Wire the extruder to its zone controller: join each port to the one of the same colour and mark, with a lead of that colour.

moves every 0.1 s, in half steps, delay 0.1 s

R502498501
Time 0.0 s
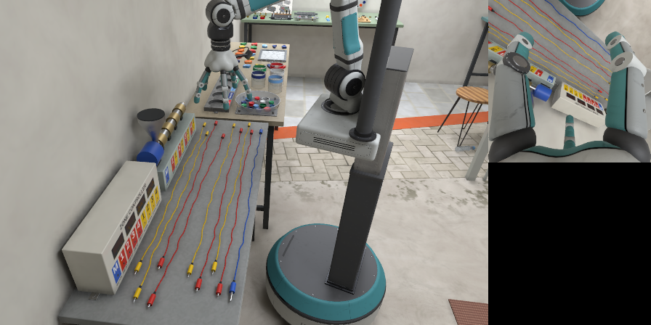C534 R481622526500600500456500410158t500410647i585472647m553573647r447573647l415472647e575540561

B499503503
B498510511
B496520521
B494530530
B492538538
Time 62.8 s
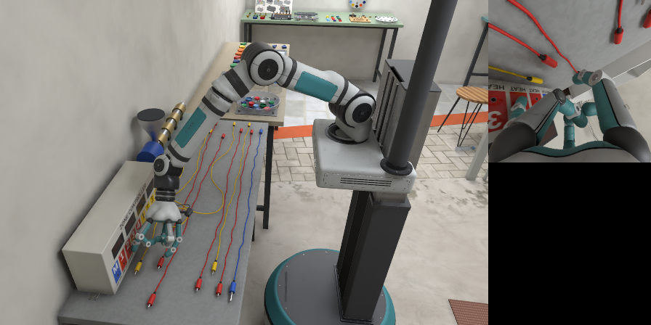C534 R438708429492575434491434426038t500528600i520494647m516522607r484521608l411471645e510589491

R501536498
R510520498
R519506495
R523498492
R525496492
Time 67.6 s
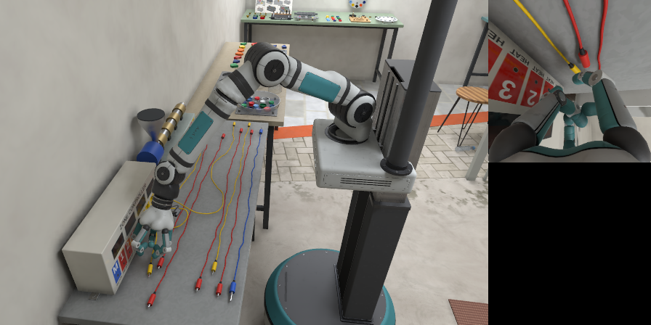C534 R427709431470585457529466411038t500528600i520494647m516522607r484521608l480494646e514585486

R494524499508484515500
R498520499504492507500
R502512493
R503504487
R503500481
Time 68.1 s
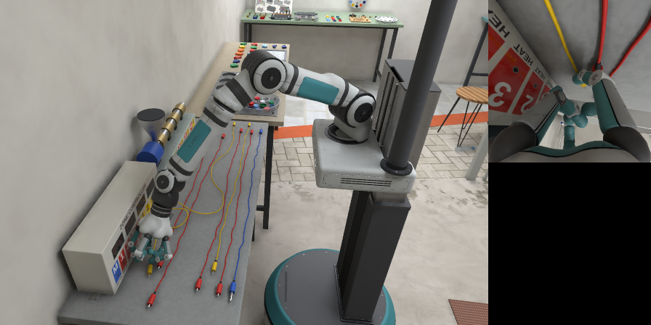C534 R425714430468585458541473413038t500528600i519494646m516522607r484521608l480494646e513589484

R503498479i500499501
R504498476i501499501
R503498472
R503498472i503500502
R504496476i504500502
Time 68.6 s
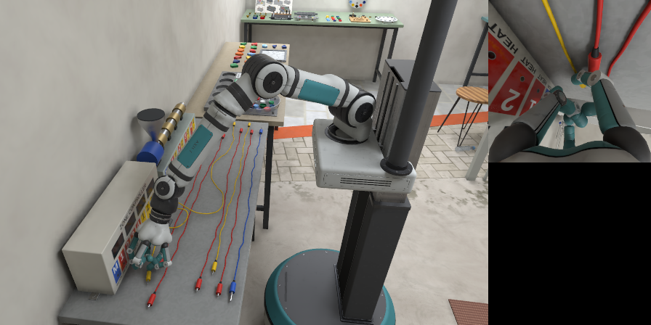C534 R426714423468585458541473413038t500528600i518493646m516522607r484521608l480494646e513591480

R505494480i506501502
R506484492496504493500i506501501
R509474504492506483500i505501500
R513472509486510475500i500500499
R519478510482512467500i497500499
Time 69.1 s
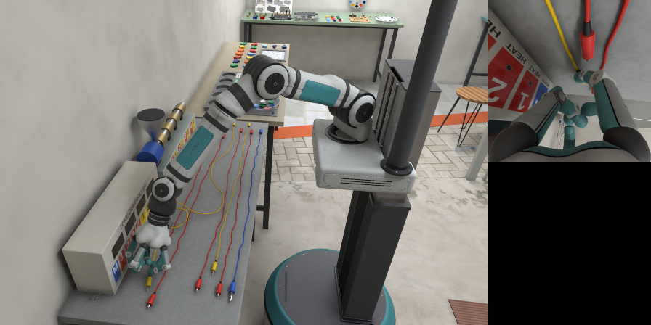C534 R427711420473586456535466413038t500528600i524494648m516522607r484521608l480494646e513589481

R521484509480512462500i496500499
R521488509482510461500
R518488508483508465500
R514490507485504471500
R512494505488502478500
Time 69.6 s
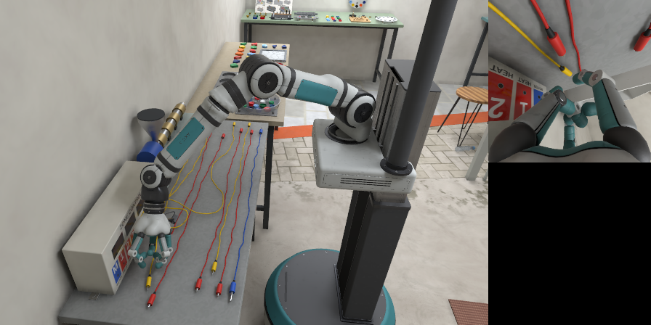C534 R433707421497582443511444418038t500528600i520494647m516522607r484521608l480494646e510593486

R507494504493502487500
hold
R505498503500500498500
hold
hold
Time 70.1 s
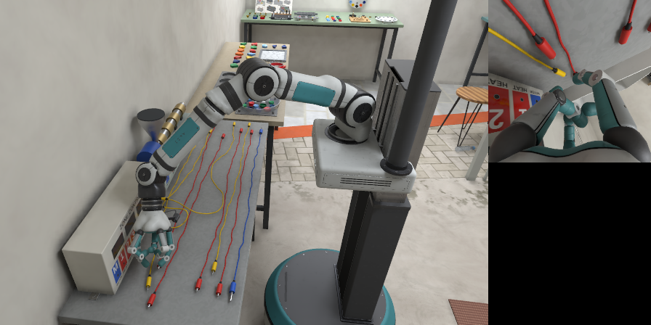C534 R434707422504580440505440420038t500528600i520494646m516522607r484521608l480494646e509595487

hold
R497504497496502501500
R494512493492506500500
R488526486484512500500
R485538481480516501500
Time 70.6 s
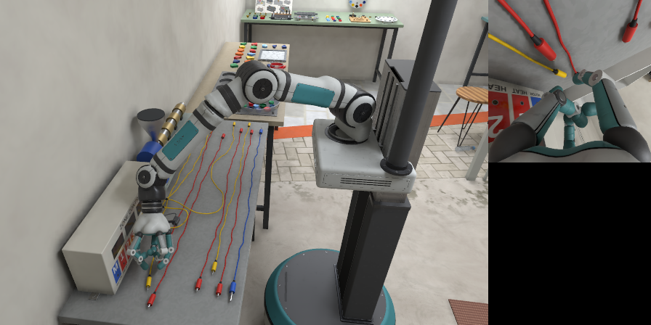C534 R433710420501576435501435424038t500528600i520494646m516522607r484521608l480494646e507599487

R488544486484514500500
R492538494488510501500
R487520497494510501500
R484504500498512500500
R494500501i499499500
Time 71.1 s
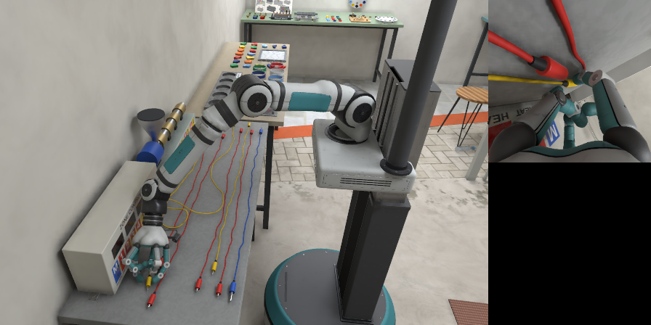C534 R428718417493570428493428431038t500528600i520494646m516522607r484521608l481494646e505607487

R507500502
R509502502l499498501
R506502501i501497501l499497502
R504502501i502496502l499495502
Ri503494503l499494503
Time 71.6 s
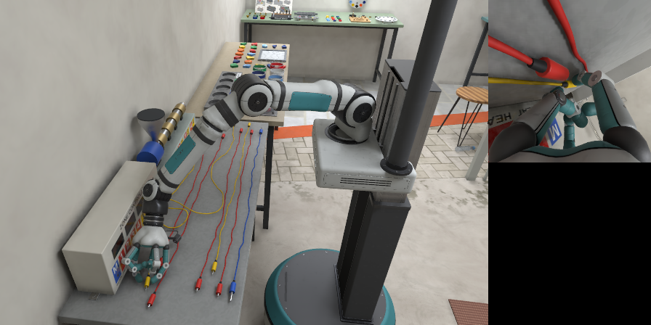C534 R428718417492569428493428431038t500528600i518495646m516522607r484521608l481495647e505606487

Ri504493503l499492502
Ri505492503l498491502
Ri490503499l509502499
R504506501i482506491l518506490
Ri483505491
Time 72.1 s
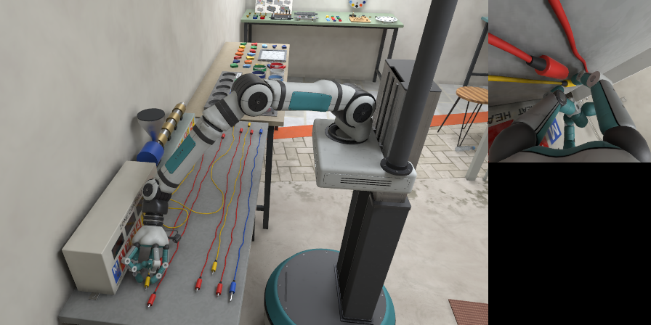C534 R429719417492569428492428431038t500528600i512497646m516522607r484521608l487497646e505606487

Ri491501495l510500494
Ri492498496l509497496
hold
hold
hold
hold
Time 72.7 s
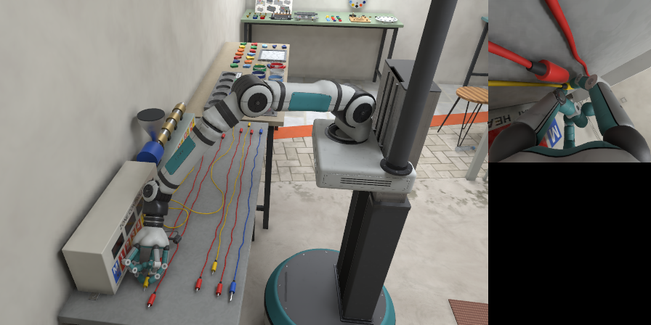C534 R429719417493570429492428431038t500528600i512497645m516522607r484521608l488497645e505606487

hold
Ri481505487l519505487
Ri481505486l519505486
hold
Ri481502488l518502488
Ri482500489l517500489
hold
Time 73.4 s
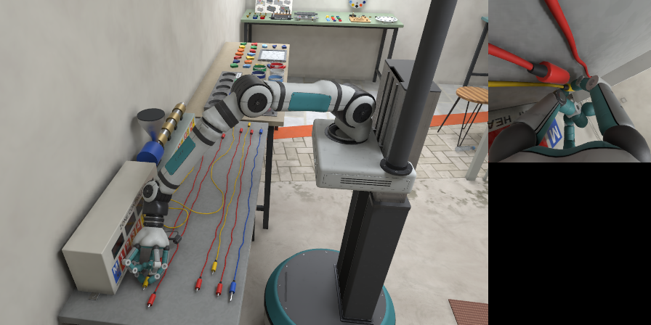C534 R429719417493570429492428431038t500528600i511501644m516522607r484521608l489500643e505607487

hold
hold
hold
R503482503500502502500
R504466507498506500500
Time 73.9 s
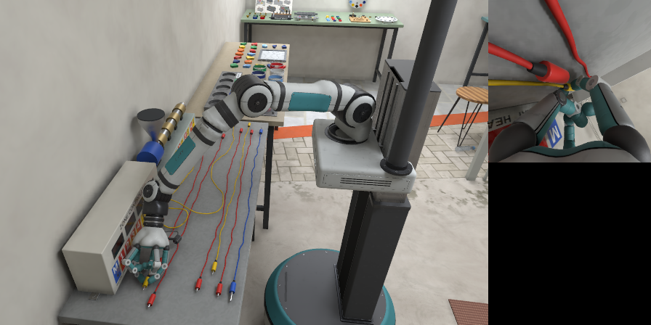C534 R429719417492570429492428431038t500528600i511500644m516522607r484521608l489500643e505605487

R507448519494516501500
R511440534492526502500
R513446546490534502500
R517464551490540502500
R515478554491544504500
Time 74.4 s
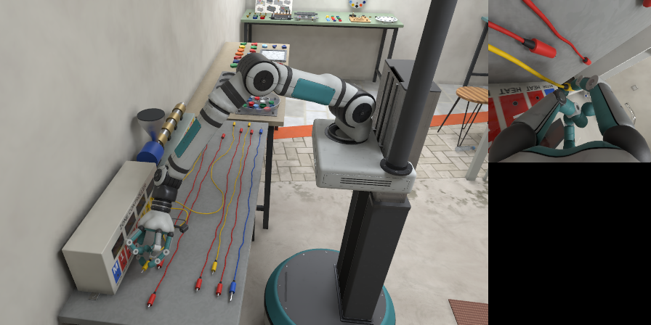C534 R430706425475565428479424439038t500528600i511500644m516522607r484521608l489499643e511587491

R515482554493544504500
R516486556495544503500
R515490554497544503500
R515492554499544502500
R513494554500546500500
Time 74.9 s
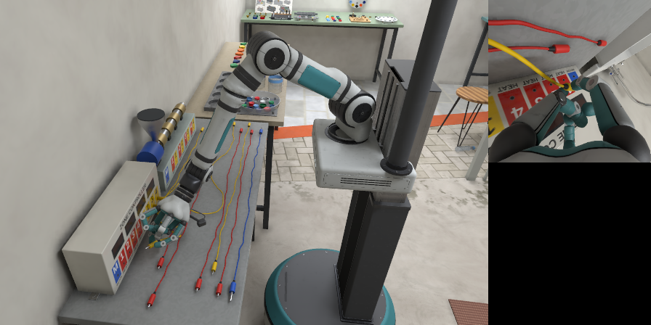C534 R433702440445560442459420456038t500528600i511501644m516522607r484521608l489499643e517576493

R513496554501546498500
R513498552501544498500
R513500552501544498500
R513502554503546495500
R513504552502546493500
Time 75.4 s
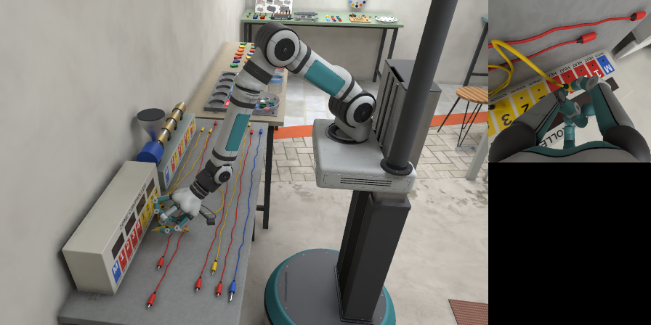C534 R436703456428562470443422477038t500528600i511501644m516522607r484521608l489499643e522571490

R511506551502544491500
R511508551503542489500
R508512550503542487500
R502518543501538487500
R499524537500532490500
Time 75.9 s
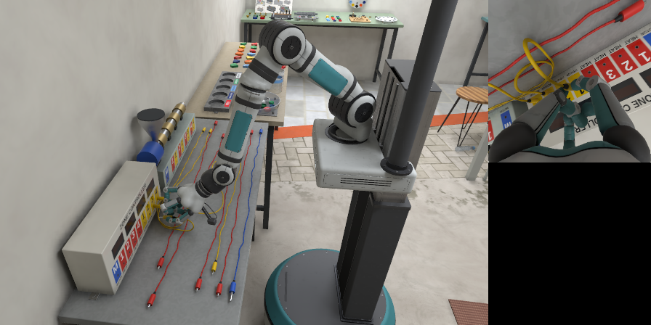C534 R439706471429570501430429500038t500528600i511501644m516522607r484521608l489499643e524570488

R491530531498524492500
R485532522499516494500
R487526514
R491514506
hold
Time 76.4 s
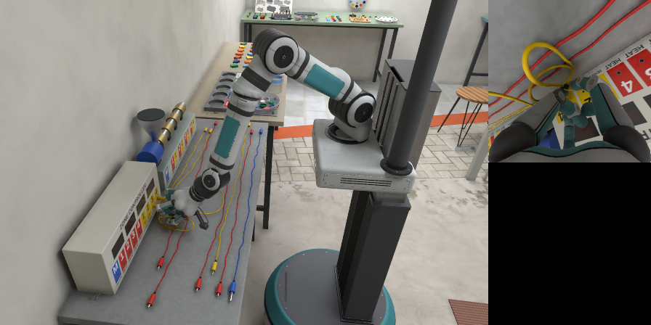C534 R436714477434574511427433512038t500528600i511501644m516522607r484521608l489499643e519576487

hold
R502498501
hold
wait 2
R499494502
R493490504
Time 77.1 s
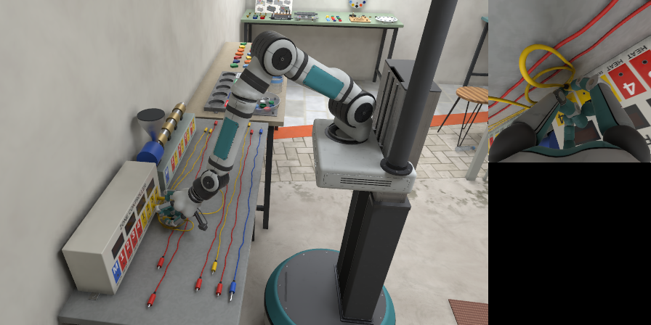C534 R435714477434574511427433512038t500528600i511501644m516522607r484521608l489499643e519576487

R483486506500500502500
R477482506500498502500
R477484506
R479490505
R483496504
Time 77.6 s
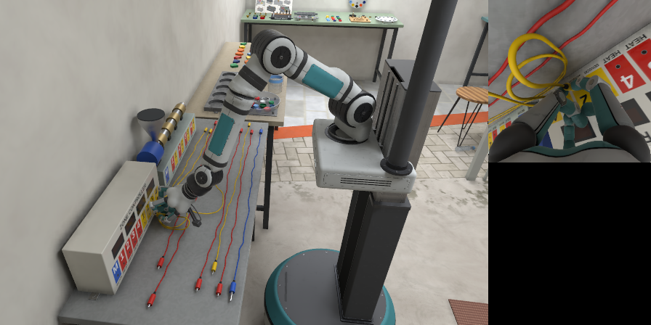C534 R430711478433574511427432511038t500528600i511501644m516522607r484521608l489499643e519576489

R486498503
R491498504
R493498504
R494496501
hold
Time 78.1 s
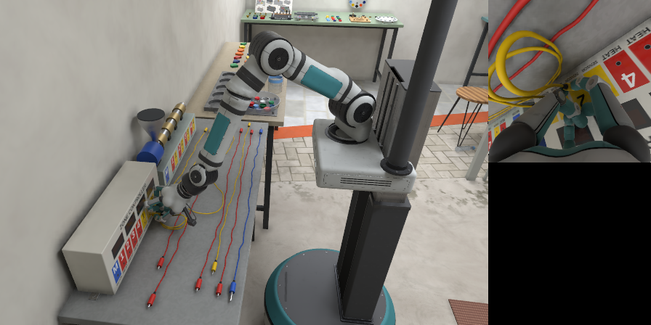C534 R426711478433574511427432511038t500528600i511500644m516522607r484521608l489499644e517577490

R499498502500500502500
R499498502
R499498502
hold
hold
R497496503
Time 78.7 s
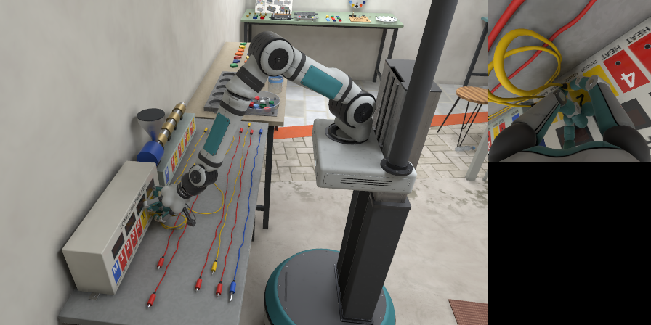C534 R426711478433573511428432511038t500528600i511499644m516522607r484521608l489498644e517578490

R493496504
R489496505
R486496503
R486496503
R491496504
